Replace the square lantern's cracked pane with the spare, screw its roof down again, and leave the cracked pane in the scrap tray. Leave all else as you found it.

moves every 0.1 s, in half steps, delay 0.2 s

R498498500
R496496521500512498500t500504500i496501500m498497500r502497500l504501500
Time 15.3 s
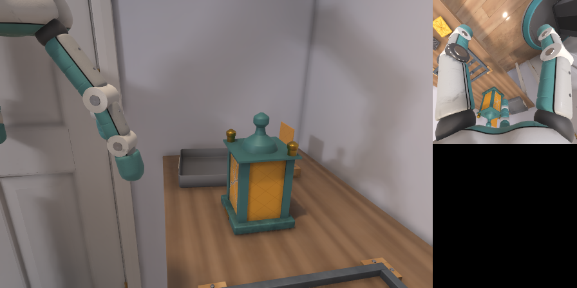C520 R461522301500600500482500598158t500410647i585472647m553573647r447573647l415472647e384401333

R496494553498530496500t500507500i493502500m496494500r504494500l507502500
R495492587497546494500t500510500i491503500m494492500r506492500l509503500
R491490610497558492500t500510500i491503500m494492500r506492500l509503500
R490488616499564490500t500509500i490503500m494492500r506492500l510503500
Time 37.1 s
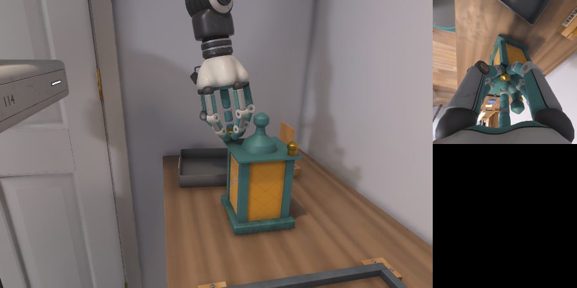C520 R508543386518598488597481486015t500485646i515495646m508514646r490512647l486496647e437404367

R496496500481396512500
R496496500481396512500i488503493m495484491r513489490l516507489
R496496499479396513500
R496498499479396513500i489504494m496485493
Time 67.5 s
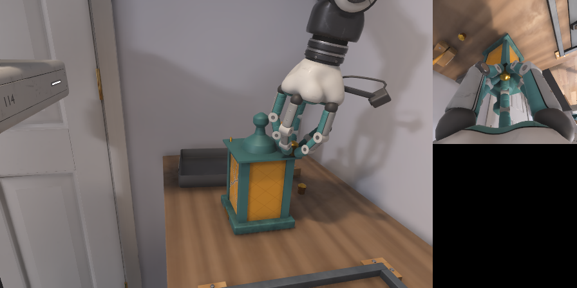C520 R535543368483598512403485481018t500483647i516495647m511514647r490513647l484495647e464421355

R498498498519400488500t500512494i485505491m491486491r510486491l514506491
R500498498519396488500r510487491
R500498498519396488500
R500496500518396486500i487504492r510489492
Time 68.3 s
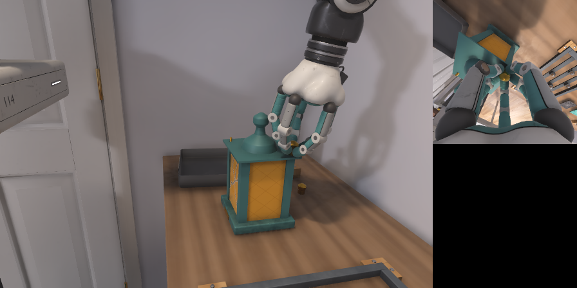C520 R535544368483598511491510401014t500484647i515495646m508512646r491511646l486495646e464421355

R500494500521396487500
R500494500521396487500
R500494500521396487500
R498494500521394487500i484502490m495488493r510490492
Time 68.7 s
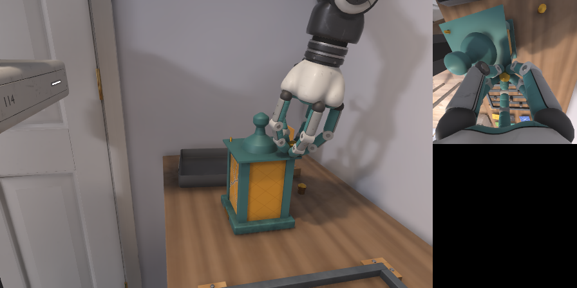C520 R535544367482598511564520426014t500484647i515496646m508512646r491511646l486495646e464421355

R498494500521394487500
R498494500519396488500
R498494500519396488500m495487493r509491493l512504494
R498494500521396487500
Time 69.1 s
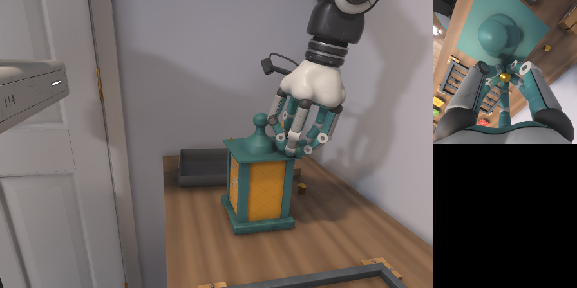C520 R535544367483598511598518496014t500484646i516495647m508513646r491511646l486496645e464421355

R498494500521396487500
R498494500521394487500m495485492l511503494
R498492500519394488500
R496492500519396488500
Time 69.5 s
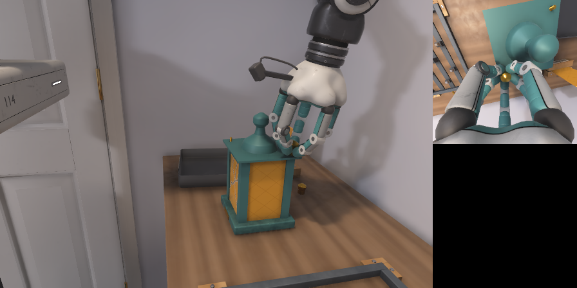C520 R535544367483598512566503575014t500485646i516495646m509513647r492511646l487497645e464421355

R496492500519396488500i483505490m494484491r510491493l510502495
R496492500519394490500
R496492500519394490500
R496492499521396487500
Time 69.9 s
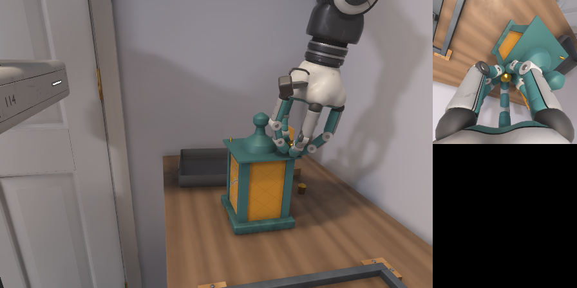C520 R535544368483598511504489599013t500486646i515494646m509513647r491511646l487496645e464421355

R496492499521396487500t500509495i484506490m493484489
R498492498519396488500
R498492498519396490500i486506491m493485490
R498492498515422492500t500504498i493503496m497492496r505495496l505501497
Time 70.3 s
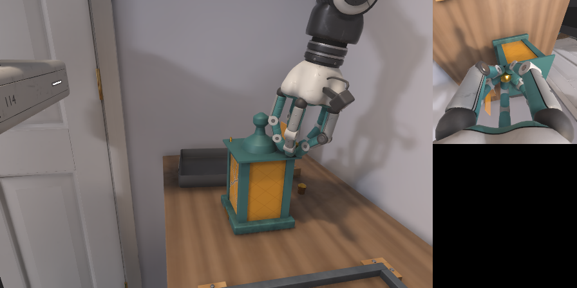C520 R535544368483598511425480564013t500486645i514494646m509513647r491512647l487496645e464421355

R498492498508462497500t500499500i500500501m500500501r500500499l500500499
Ri501499501m501501501r500501500l500500499
Ri501500500m501501500l500500499
Rt500500499i501500499r500500499l500500499
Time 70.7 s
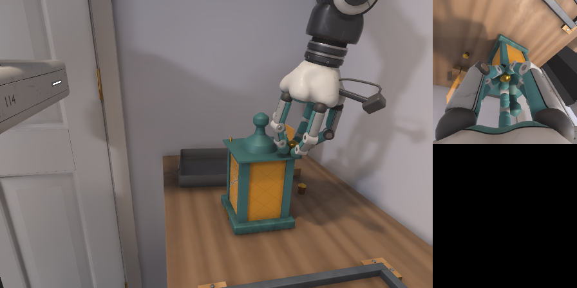C520 R535544368483598511405481523015t500485646i514494646m510513647r490512647l485495646e464421355

Rt500499499i501500499m501501499r499501499l500500499
Rt500496499i504499499m502503499r497504499l497499499
R498498498500502500500l496499500
R498498498494532503500r498502500l497499500
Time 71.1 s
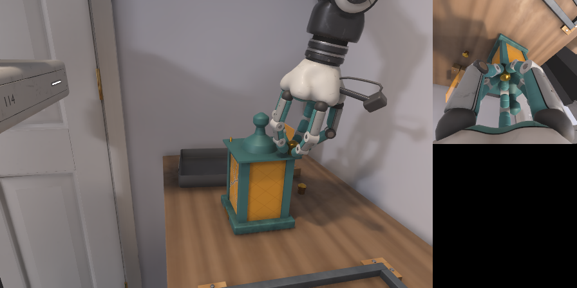C520 R535543368482598511405480522019t500482646i517493646m511515647r489514647l484495646e464421355

R498498498487572508500t500499501i501500501m502502500r499502501l498499501
R498498498483596510500i501501501m501501500
R498500498483602512500t500499501r500501500l499499501
R498500498483602512500
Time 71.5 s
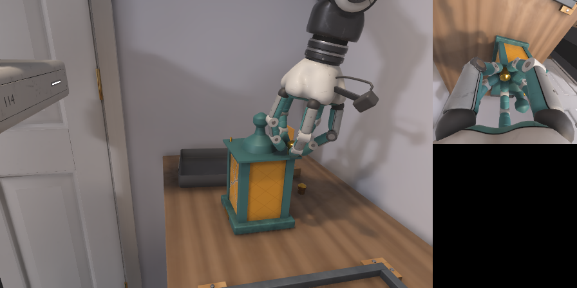C520 R535543368483598511419479555027t500479646i520492646m513518647r487517647l480494646e464421355

R498498498481602512500
R498498498481604512500
R500498498481604512500
R500498498481602512500
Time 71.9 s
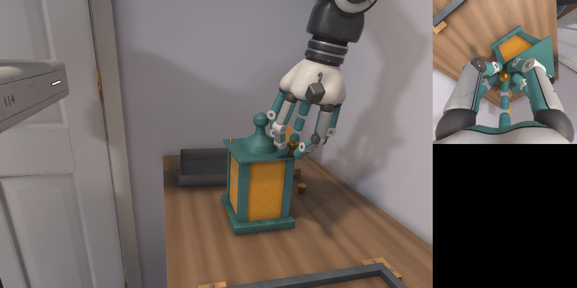C520 R535543368483598512482485597027t500479646i521493646m513518647r487517647l480493646e464421355

R498498498481602512500
R498498500483602510500l499500500
R498498498483604510500
R498500498481604512500
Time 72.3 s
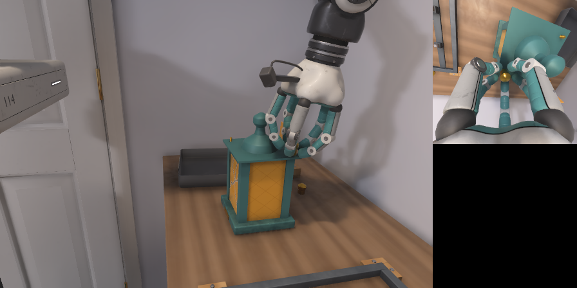C520 R535543368483598512556500583027t500479646i521493646m513518647r487517647l480493646e464421355

R498500498481602512500
R498498500483602512500
R498498498483604512500
R498498496481604512500
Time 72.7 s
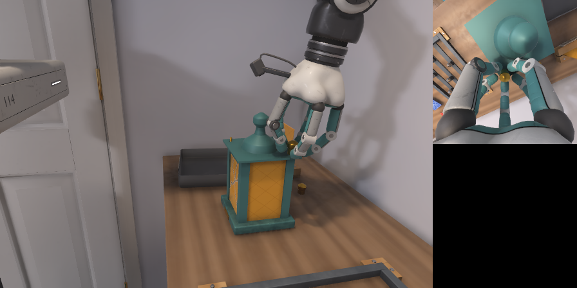C520 R535544368483598511597514521027t500479646i521493646m513518647r487517647l479493646e464421355

R498498498481602512500
R498498500483602512500
R500500498483602512500
R500500498481602512500
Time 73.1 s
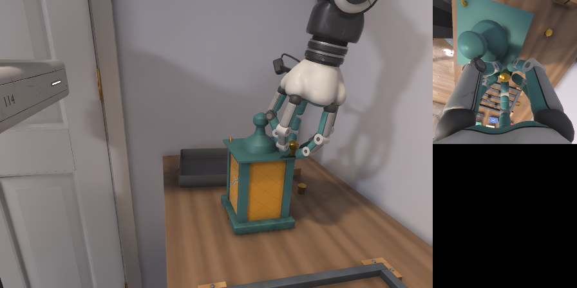C520 R535544368483598512581521446027t500479646i521493646m513518647r487517647l479493646e464421355

R498498498481604512500
R498498498481604510500
R498498498481602510500
R498498498481602512500
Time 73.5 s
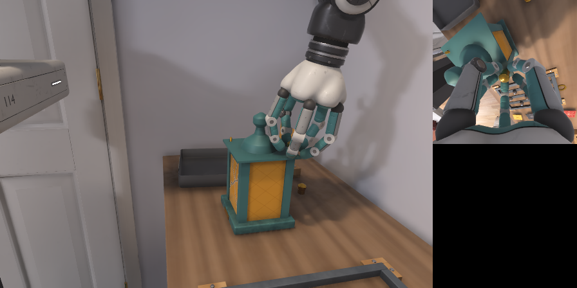C520 R535544368483598512518515403028t500479646i521493646m514518647r487517647l479493646e465421355

R498498498483602512500
R498498498483604512500
R498498498481604512500t500502500i497501500m498497499r502498500l503501500
R498498498481602512500t500504500i496502500m496496499r503496500l504502500
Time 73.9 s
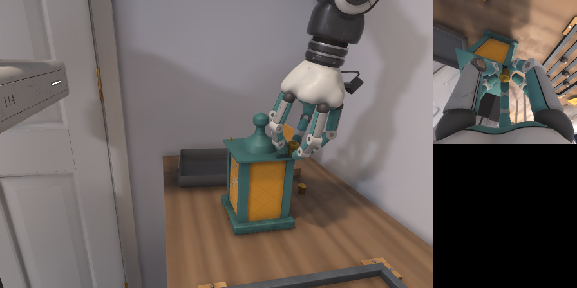C520 R535544368483598512445501416028t500479646i521493646m514518647r487517647l479493646e465421355

R498500500485586510500i500502499m497496500l504502500
R498500500491548505500t500504500i500501499m497497500r503496500l505502500
Rt500504500m498496500r503496500l505501500
R498498498t500504500i501500500m497496500r501499500l505501500
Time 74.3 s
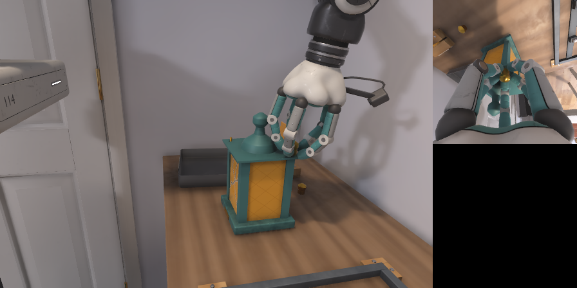C520 R535544368483598512406487469020t500482646i520493647m511515647r489515647l482495647e465421355

Rt500504500m500499500r500500499l505502500
R498498498504484498500t500502498i495502498m497496497r504494496l505502497
R498498498511446493500t500506496i490503495m493491493r508489493l510504493
R498498496517412490500t500509494i486504493m491488491r510486491l513505490
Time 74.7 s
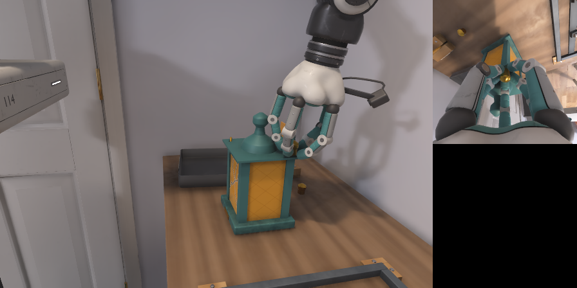C520 R535544368483598512406488467016t500485647i521494646m510513647r490514647l486495648e464421355

R500496498519398488500t500506497i488500495m494492495r508491495l510504494
R500496500519396488500i486496495m496494496l510505494
R500494500519396488500t500507496i485490495m496494496r508493495l511506493
R500494502519396488500t500510494i482486493m494493495r508492493l513508491
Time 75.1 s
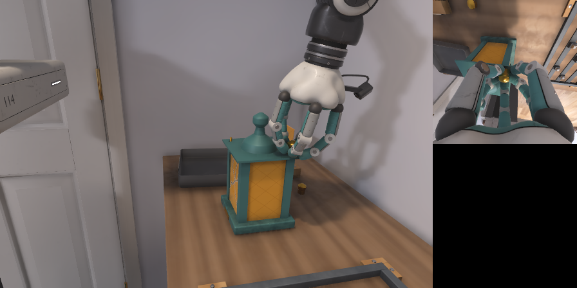C520 R535544367483598512441499419012t500485646i522503646m508511645r491511646l486494647e465421355

R500494502519396488500t500513493i482484493r508492493l515509490
R500494502521396487500t500513493i483483494m493491494r506495496l514510490
R498492502521396489500i484482495r506492494l511508492
R498492500519396488500i490497496l511502493
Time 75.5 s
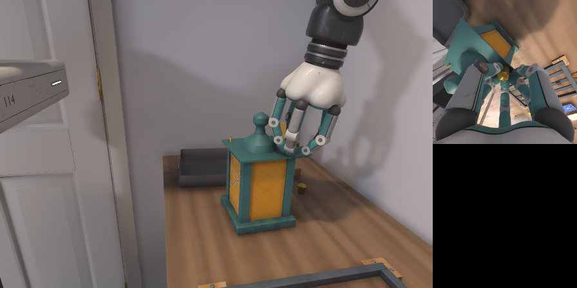C520 R535545367483598511514513402010t500480648i521509643m506508643r495508644l489497645e465421355

R496492500519396488500
R494492501521396489500
R496492500521396489500i491497496m496491495l509501495
R496494500519398490500
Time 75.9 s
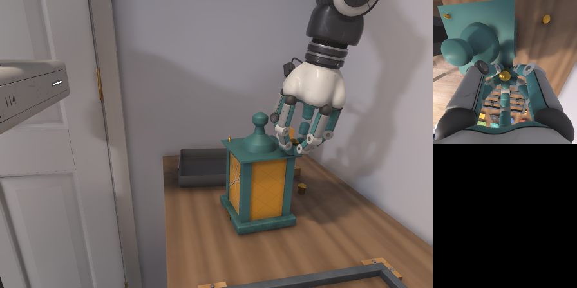C520 R536545368484598511579520442008t500482647i517502644m505509644r497507643l491499644e464421355

R494494501519398490500
R494496499519396490500
R494496499519396490500t500513493i490498496m497490495l508500496
R494496497519396490500
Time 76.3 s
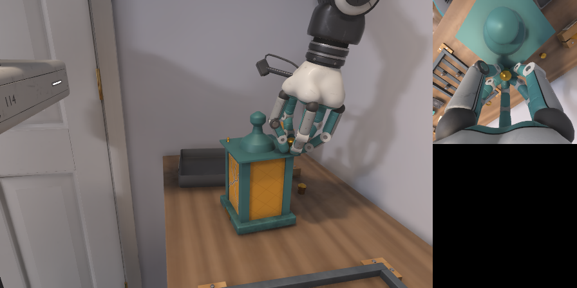C520 R536544368483598512598515516007t500483647i517503644m505509644r497507643l492499643e465421355

R494498497519396490500i489499494m497489494l507499496
R493498495519396488500
R493498495519398488500m497487492
R493498495519398490500
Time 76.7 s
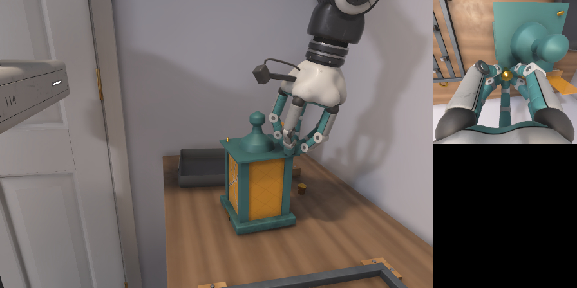C520 R536544368483598511559501581008t500484646i519504645m506510645r497507643l491499643e465421355

R493496495519396490500
R493498495519396490500
R493496495519396490500
R494496497519396490500i491500495m499488494l507500497
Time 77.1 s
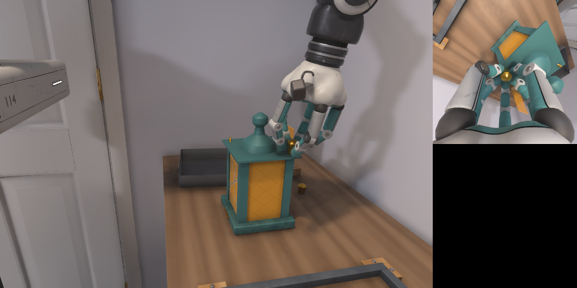C520 R536544368483598511486486598008t500484646i517503644m505510644r496507643l491499643e464421355

R496498497519396488500
R498500498519396488500t499516491m501488494r505495496
R498500498519402490500
R500496498511436495500
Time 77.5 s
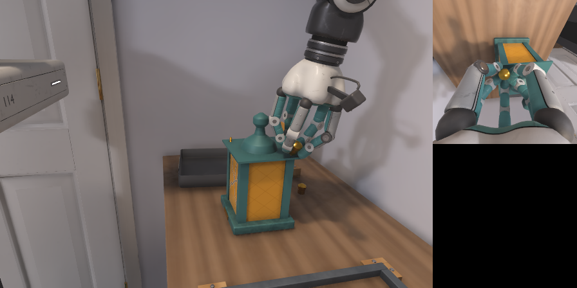C520 R535543368484598511421480558009t500479649i517503644m505509643r495506643l490498644e464421355

R500490496504474498500
R500486496
R498484498t499514492i493500496m497489494r503496497l505499497
Rt499514492i490495496
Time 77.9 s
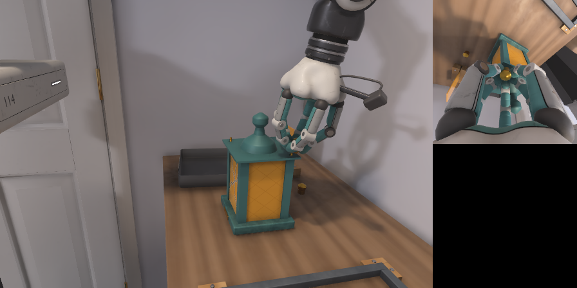C520 R535542368483598511405480522007t500483647i516503643m507508643r498506642l492498643e464421355

R498494498
hold
hold
hold
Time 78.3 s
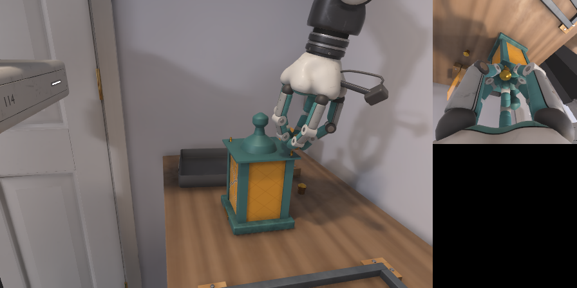C520 R535541368483598511405480523007t500482647i516503643m508507643r498506642l492498643e463420355

R510482497500502498500m497490495r502497498l504499498
R524466499498504496500
R543470521495506493500
R558488547490508487500t500511494i494495498m500494497r499501501l500498501
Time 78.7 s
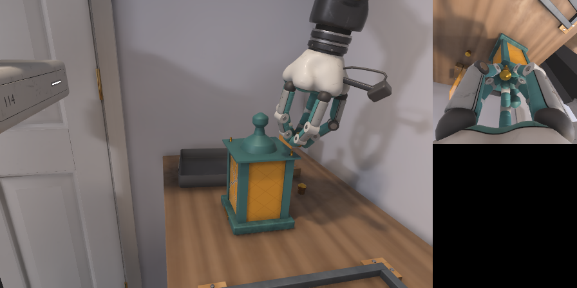C520 R537539367484598511405481524007t500482647i516503643m508507644r498506642l492498643e463420355

R571506566486510482500
R571524568485508480500t500512494i493495498m499494497r501496498l501498500
R553556552490506485500i493496497m498493496l502499499
R528588529495504491500t500513494i491496497m497493496r502495497l507503495
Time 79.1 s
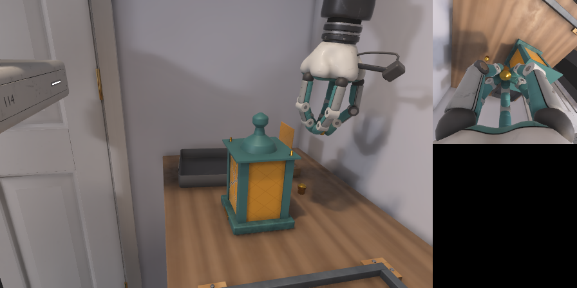C520 R551538378494600504405493531009t500482647i516502643m509508644r497507643l491497644e466423360

R511606509t500514493i490496496m495492495r503494496l509504494
R502610500t500515492i489497495m494492494r504494495l509505493
R498606498
R496594499
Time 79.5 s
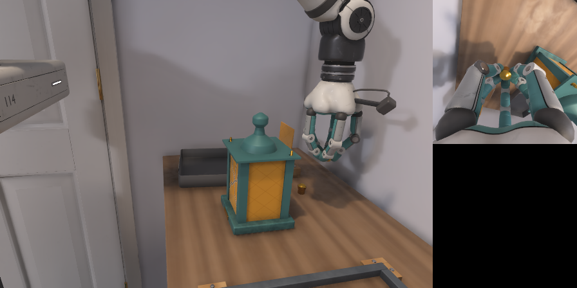C520 R557557384499600500406499533008t500482647i517503644m509507644r497506643l491496644e474434366

R496570499
R498548496
R498532498
R498526498t500511494i493495497m496496497r501497498l504503497
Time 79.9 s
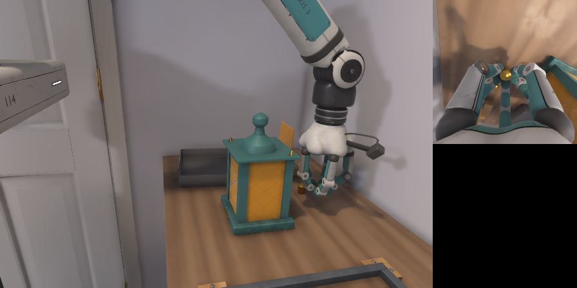C520 R557575384500600500406500533008t500483647i517503644m509508644r497506642l492496643e480446367

R498522498
R500520498t500508496i495498498m497497498r501497499l503502498
Rt500503499i498499499m499498499r501499499l502501499
R498502498t500499500i499500500m500499500l501500500
